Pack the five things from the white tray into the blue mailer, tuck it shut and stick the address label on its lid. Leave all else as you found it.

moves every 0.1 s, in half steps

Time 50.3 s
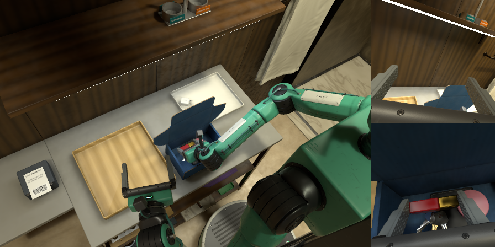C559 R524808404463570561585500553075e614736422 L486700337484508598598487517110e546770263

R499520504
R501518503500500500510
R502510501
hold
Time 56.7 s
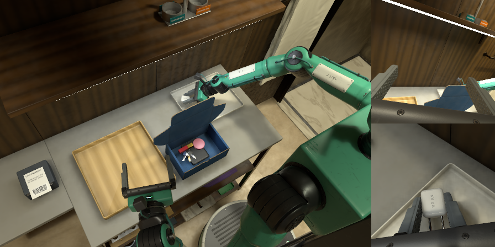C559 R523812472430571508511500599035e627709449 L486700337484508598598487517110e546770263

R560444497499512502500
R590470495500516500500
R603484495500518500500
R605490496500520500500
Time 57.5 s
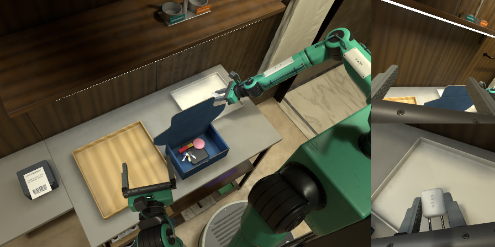C559 R561801469434570526536500593035e667701464 L486700337484508598598487517110e546770263

R575476437500522500500e568512500
R560472425500522500500e545510499
R546472416500522500500e522512497
R534472408500522500500
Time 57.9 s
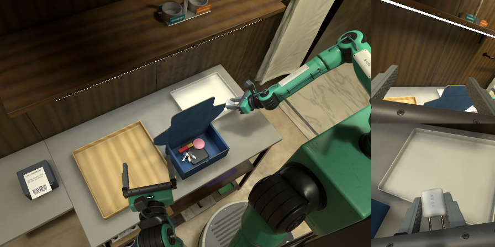C559 R575796454439570537552500586035e678703463 L486700337484508598598487517110e546770263

R514472405500522500500
R495478405500522500500
R469484411500524500500
R448490418500524500500
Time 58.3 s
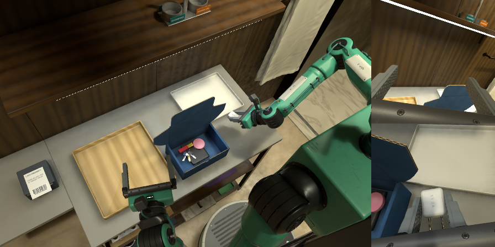C559 R575791434446570546565500576035e669712461 L486700337484508598598487517110e546770263

R434496427500522500500
R426500432502520501500
R425500436502520501500
R425498436499520502500
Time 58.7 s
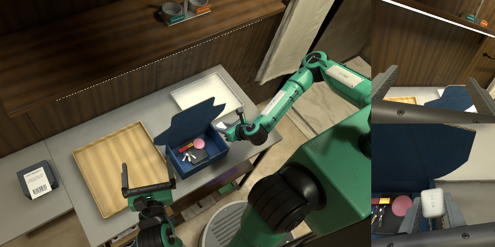C559 R559791419455570555577500564035e646723452 L486700337484508598598487517110e546770263

R428498439499518502500e404532441
R436500446500516500500
R453500458500512500500
R473498474499508502500
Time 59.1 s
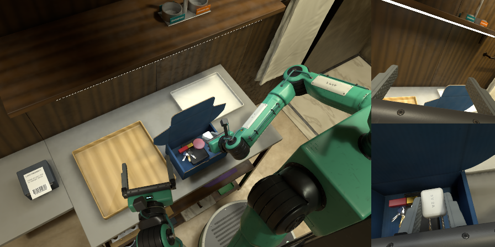C559 R545791407462571560584500554035e628729440 L486701337484508598598487517110e546770263

R489496488
hold
hold
hold
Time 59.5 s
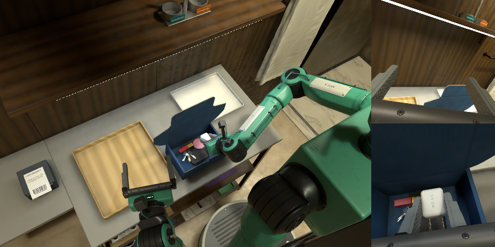C559 R543791406462570560585501553035e627730438 L486700337484508598598487517110e546770263

R499508502
R497520508
R494538513501500498500
R490550518
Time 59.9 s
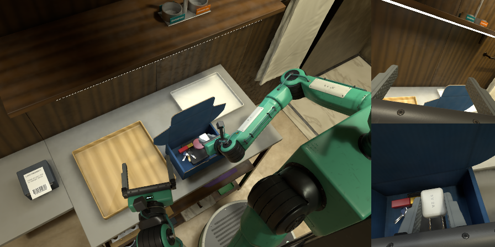C559 R542796408463571560585500553035e627732437 L486700337484508598598487517110e546770263

R490552518
R492548518
R495538513500502500500
R499526508
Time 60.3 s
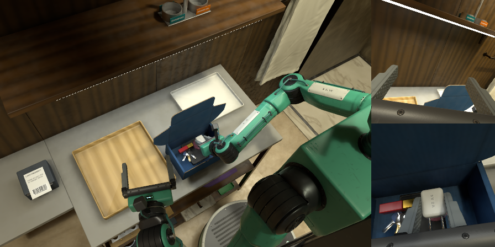C559 R539807411463571561585500552035e627735434 L486700337484508598598487517110e546770263

R501520503
R500516500500500500510
R500508500
hold
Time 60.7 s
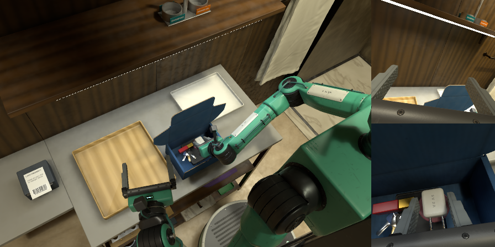C559 R539811412464571561585499552045e626737433 L486700337484508598598487517110e546770263

hold
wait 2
R506488496
R508474490
R512452483
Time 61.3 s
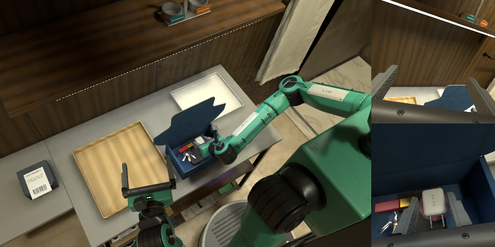C559 R540808411464571561585500552045e627736433 L486700337484508598598487517110e546770263

R517432476
R523422470e496472518
R526422462499500502500e493474514
R533432448
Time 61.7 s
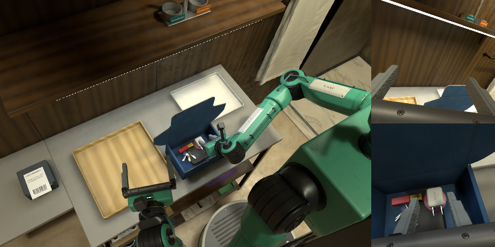C559 R544792404463571560585500552045e626731437 L486700337484508598598487517110e546770263

R541446436
R546458427
R547466425
R544472428
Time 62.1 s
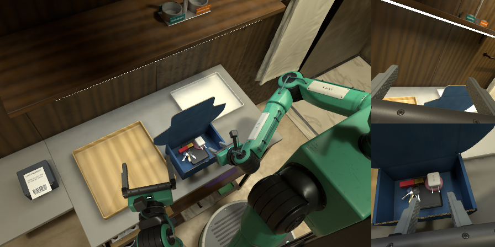C559 R553783389463571560585501552045e624733434 L486700337484508598598487517110e546770263

R541476436
R531482454
R521488471
R511494487
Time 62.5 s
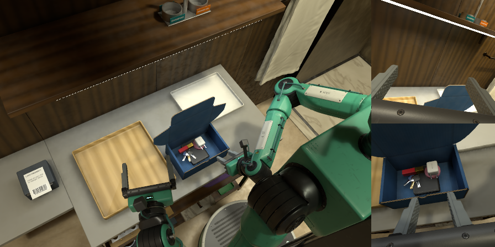C559 R559779380463571560585500552045e621735429 L486700337484508598598487517110e546770263

R504496495
hold
hold
hold
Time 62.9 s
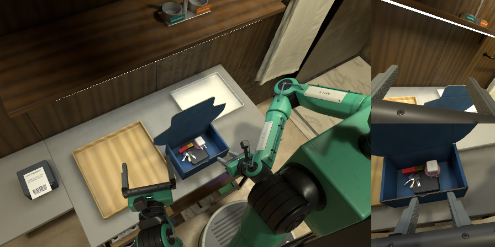C559 R560779379463571560585500552045e620736429 L486700337484508598598487517110e546770263

R503488499e497488501 L504488499e499490502
R503472499e497472501 L504472499e499474502
R504458499e497460501 L503456499e496460501
R504448499e499454502 L503446499e491454497
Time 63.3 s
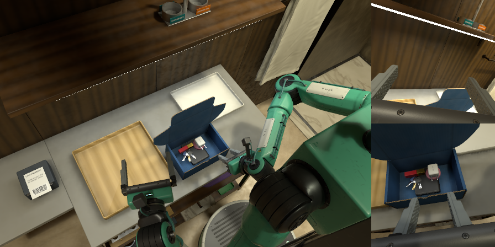C559 R560772379463571560585500552045e620730429 L486694337484508598598487517110e545765263

R502448501e497454501 L504446499e491454497
R502452501e498456499 L504452499e496456499
R503458499e500460500 L503458499e501460503
R504468499e501462498 L503468499e511462504
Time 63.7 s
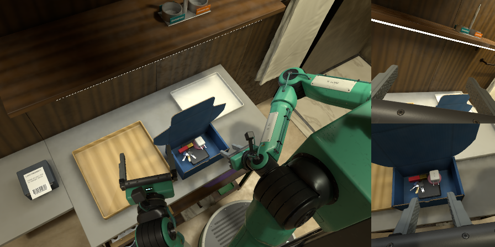C559 R560762379463571560585500552045e620721429 L486684337484508598598487517110e544755262

R504486499e503476499 L504484499e513478505
Re501492498
hold
hold
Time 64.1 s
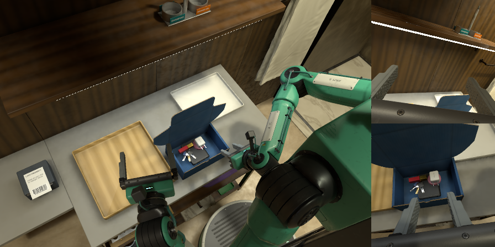C559 R560761379463571560585500552045e620718429 L486683337484508598598487517110e546753263

hold
R503496499 L505496498
B498506498
B494517494
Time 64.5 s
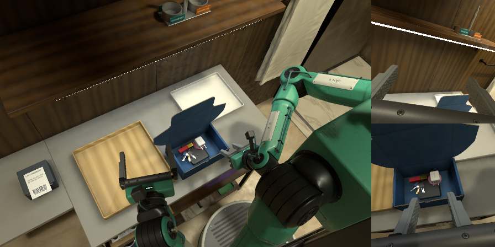C559 R559761378463571560586501552045e620718428 L486683337484508598598487516110e546753262

B489529490
B485540487
B483549484
B481555481
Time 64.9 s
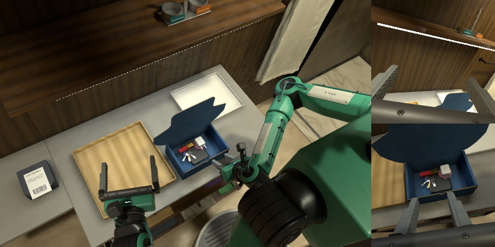C559 R551761367465571562587501549045e613718415 L476683329488508599598487513110e533753252

B480557480
B481556481
B482552482
B483547484
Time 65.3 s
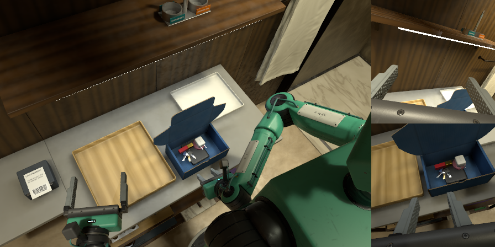C559 R535761351470571564590500543045e602718397 L457683318495508600599487506110e512753239

B486537487
B491526492
B495514496
hold
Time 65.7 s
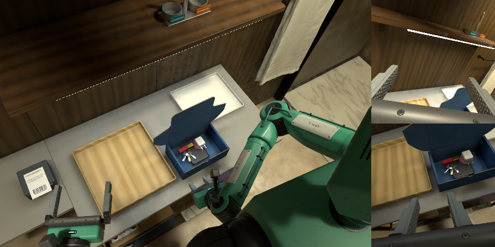C559 R529761345471571565591500541045e596718388 L450683313497507600599487504110e501753232

hold
hold
hold
hold
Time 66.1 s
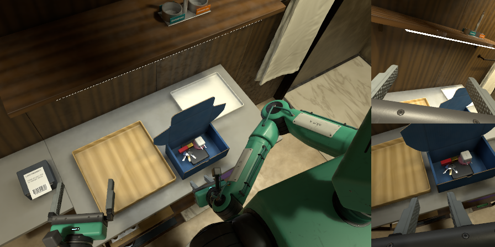C559 R530761346471571564591500541045e596718388 L452683314496508600599487504110e502753232

hold
hold
hold
hold
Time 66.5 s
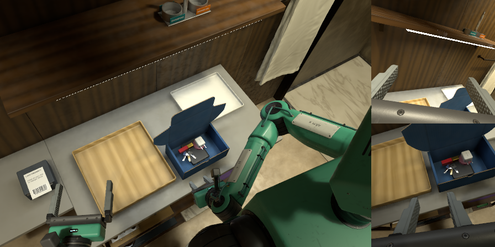C559 R530761345471571564591500541045e596718388 L451683314497508600599487504110e502753232

hold
hold
L508496503503504499500
L515490512504510499500e491498501
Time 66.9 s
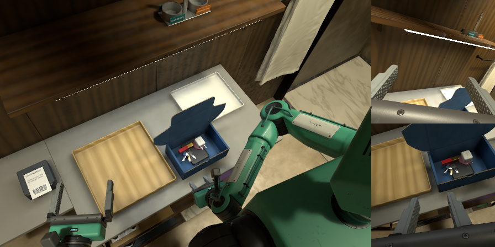C559 R529761345471571564591500541045e596718388 L452683314499506600599486502110e502753233

L524484521507514498500e485494499
L533480526510520497500e481494500
L542476531512526496500e476494502
L547472535513532492500e470492502
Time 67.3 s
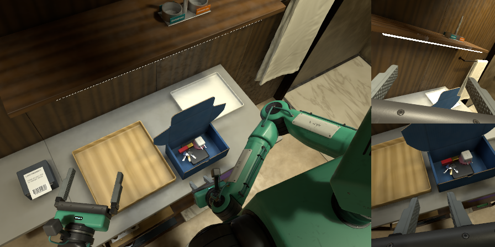C559 R530761345471571564591500541045e596718388 L459678321515499599598484485110e498752233

L555468538517536489500e468488502
L562464536517540487500e465486503
L564462535519542483500e461486503
L563462532516544478500e458484505
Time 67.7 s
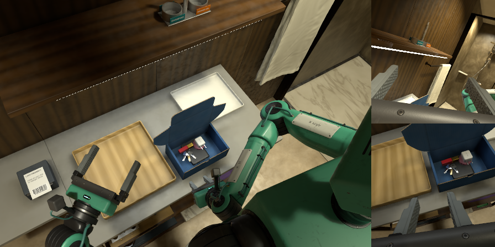C559 R530761345471571564591500541045e596718388 L471671329543483589586477454110e490749233

L562462530516546472500e454480505
L560462529514548467500e452476505
L551466530507546460500e452474505
L541470533503544454500e452472505
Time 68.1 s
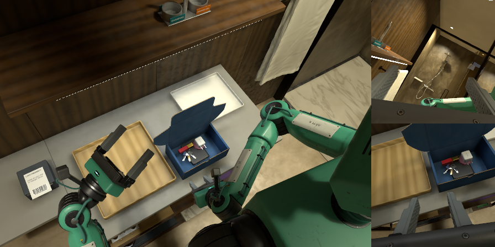C559 R529761345471571564591500541045e596718388 L483663337563461567556462426110e480743234

L531478538496542450500e450470504
L520490545489538445500e448466503
L511504555480534442500e448462503
L502522566470530441500e450460504
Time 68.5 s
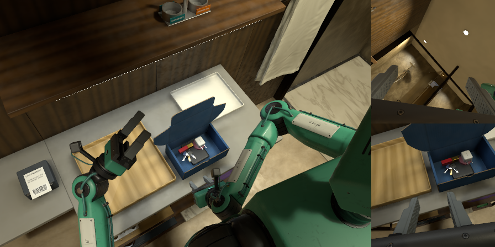C559 R530761345471571564591500541045e596718388 L486662346560443555518442420110e469736235

L499544576461526442500e450456504
L498572584452520443500e451452502
L502592585447510452500e450450504
L516606584445502470500e448446510
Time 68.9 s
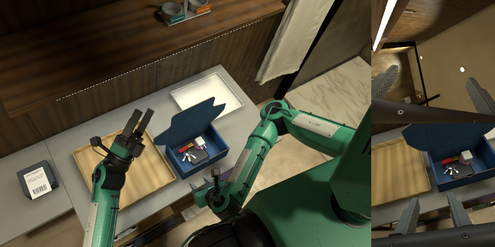C559 R530761345471571564591500541045e596718388 L486680366543443570476418448110e458727235

L531610576448494492500e445442519
L540614562449490514500e444436521
L540624543448490529500e447432520
L535628521452492541500e450430517
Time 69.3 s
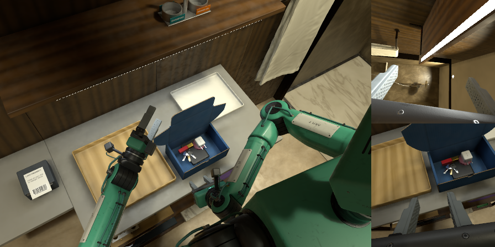C559 R530761345471571564591500541045e596718388 L493707378542479588489402482110e447714239

L531622502458494555500e454428518
L524608487466498573500e458426517
L510590476478504583500e463426515
L498574468483508587500e468428512
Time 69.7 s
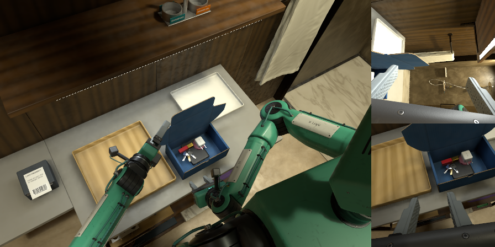C559 R530761345471571564591500541045e596718388 L496730375541522589542409503110e439700242

L486564461483512585500e472430507
L475556455486514578500e480436504
L468550453485516573500e485444499
L464542452483514566500e491452497
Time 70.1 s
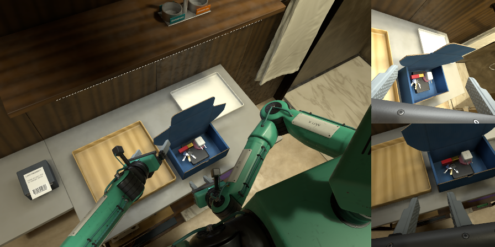C559 R530761345471571564591500541045e596718388 L490741367530549582582443505110e434686242

L464534452484514558500e493456491
L464528456487514550500e496462494
L466524459487512544500
L469518462487510538500
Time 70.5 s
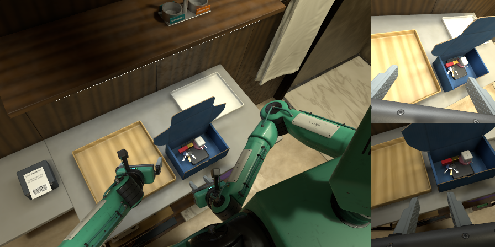C559 R530761345471571564591500541045e596718388 L481748356513568572599483499110e433678240

L474514466487510531500
L480508472490508524500
L488506479492504516500
L492502487496502511500
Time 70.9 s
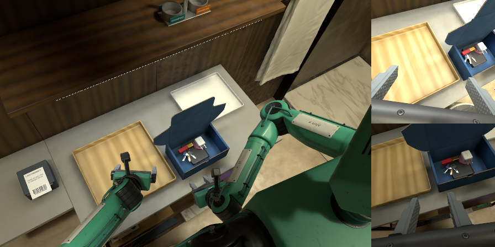C559 R530761345471571564591500541045e596718388 L477750351505574567600499494110e434675238

hold
hold
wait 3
L505498498
hold
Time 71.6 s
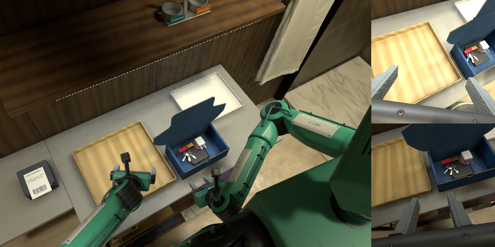C559 R530761345471571564591500541045e596718388 L476750351504574567600500494110e434674238

L505496498
hold
hold
R509500511500496500500 L507504509
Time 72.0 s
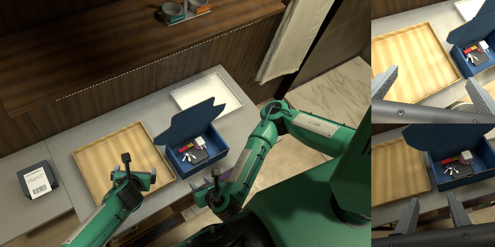C559 R530761345471571564591500541045e596718388 L476750350504574567600500494110e434674237

R517500529500492500506 L516512522500500500492e495526528
R531502557500486500500 L525522545
R543504578498480499504 L535530563500500500494
R549506591498478499500 L542538576
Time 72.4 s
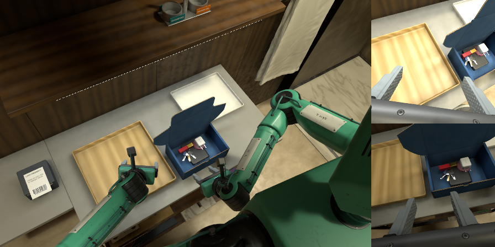C559 R535762356465571561587500550055e608711399 L481755359504574567600500494096e433684247

R548504593498476499505 L543538578500500500493
R549504591499476497500 L542538576
R549504591501476498504 L542538576500500500495
R551504592500476500500 L540538573
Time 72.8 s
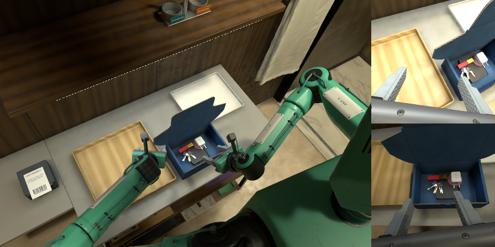C559 R544763375457572554578500563064e631697412 L488763375505574567600499494084e436701265

R552504594498476499505 L536534567
R552504594498474499500 L529524550
R549504591498474499505 L520514528
R550504587499476497500 L509506510
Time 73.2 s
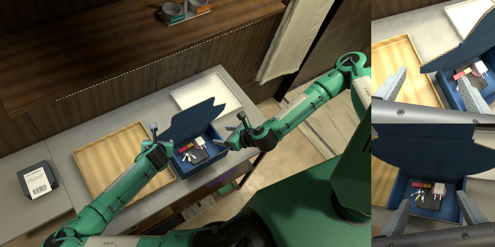C559 R555765398447573543563500578074e656682415 L495770388505574567600500494084e440710277

R550504589499476497504 L502500501500500500497
R549504591498476499500
R546506592498476499504e561458487
R535512588498478499500e532470492
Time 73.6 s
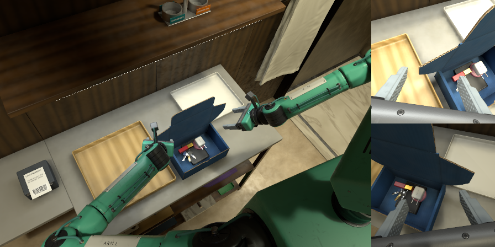C559 R564766415441574534550500587082e673671413 L495770389505574567600500494081e440710277

R520516583500482500500e499474502
R499516559500490500500e476486509
R483516530e471502509
R484508509e477506507
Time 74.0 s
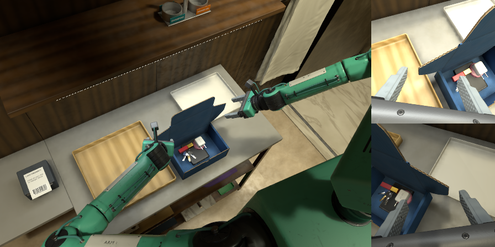C559 R566770432438574527540500592082e671668414 L496770389505575567600500494081e440710277

R496502499e490502503
Re497498501
hold
R501500498 L503500499
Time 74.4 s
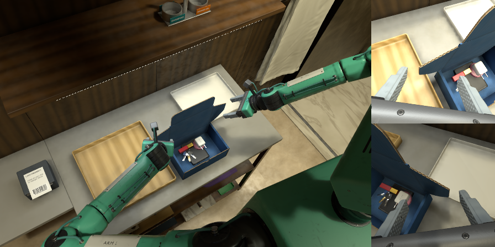C559 R566770432438574527540500592082e670668414 L495770389505574567600500494081e440710277

R494506500 L503508503
R486514504 L502514511
R477526507 L505526523502502501500
R469536510 L508536532
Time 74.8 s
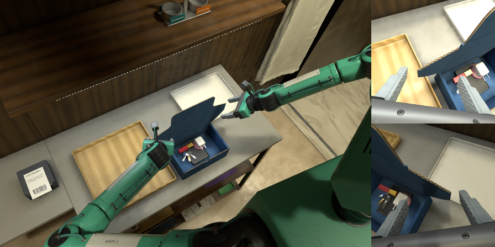C559 R563774433438574527540500592082e667671415 L496774392505574567600500493081e442712280

R466542514503500499500 L508542537
R468540514 L509542535501500503500
R474528508 L508532526
R486518504500502500481 L504518512502500501481
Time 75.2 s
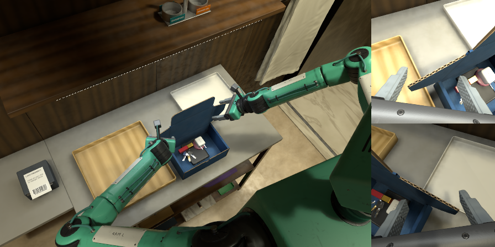C559 R555782436439574527540499592082e658679416 L498783399504574567600501492081e446718286

R504506501500508500500 L498506495500494500500
R520500496502514501460 L494500481500486500469
R530498491501520503500 L495498471500480500500
R528498480499522502484 L507498468501478498485
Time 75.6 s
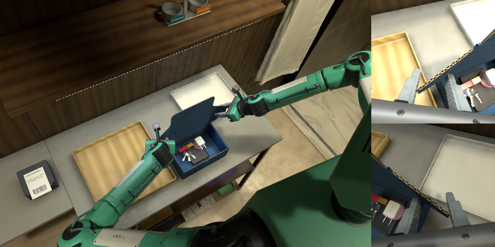C559 R558783436441574533549499587041e662682414 L496784396499574567600501501040e447720283

R526498473498524499500 L511498468500476500500
R519498469501526498490e517530489 L517498468499474502490
R511498463501526498500 L527500471500474500500
R505498461500526500493 L529500476500474500493
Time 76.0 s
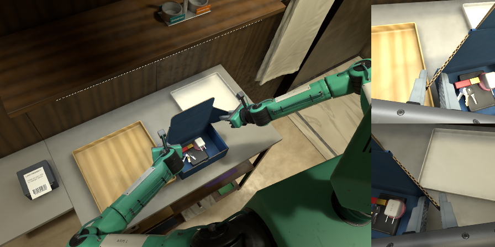C559 R562783430448574542562500579020e666688412 L500784391488574566599500517020e452726281

R496498463500526500500 L534498486500474500500
R492498468500526500495 L532500492500474500495
R483498469502524501500 L535500497500474500500
R484498473502526501494 L532500500499474502495
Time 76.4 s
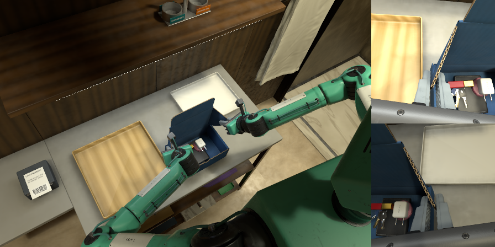C559 R561783422457574551577500564010e662695411 L507784389475574562593500537010e460734284

R481498476500526500495 L531500502500474500490
R488498485501526498500 L518500502500474500500
R487498487501526498500 L517500506500474500500
R485500488502526501500 L517502506500476500500
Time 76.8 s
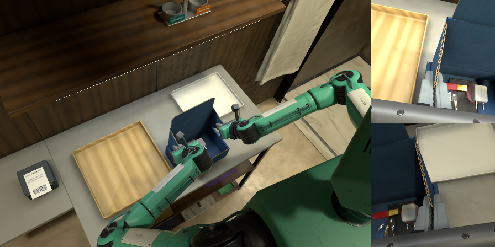C559 R557783418467575558587500550003e654701410 L513784390464574557585500553002e469741290

R493504489511518506500 L515506499509484505500
R503510486520506509500 L512514489518494510500
R510516482527500514500 L510518482525500515500
R511518481530500517500 L510522482528500516500
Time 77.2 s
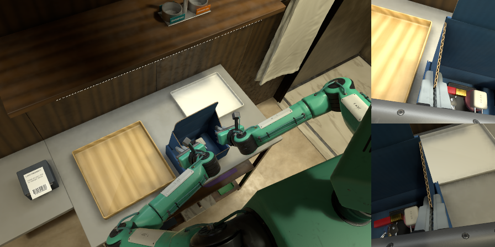C559 R556786416466564569590501543003e652708407 L515786389455563563581499559002e474745288

R511522481530500517500 L508526482530500517500
R508524482532500517500 L508528484530500517500
R507526486532500517500e488546473 L507528486528500516500
R506524487530500517500e484542473 L506528487526500515500
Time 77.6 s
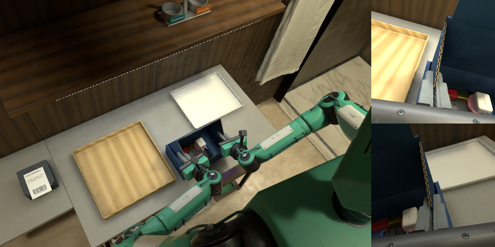C559 R558791412459541581590504544003e652719401 L517791386448539576581496558002e478748283

R506522489526500515500e484538473 L504528489525500515500
R505520491523500512500 L503524491521500512500
R502510494514500507500 L502516494511500506500
R501502496
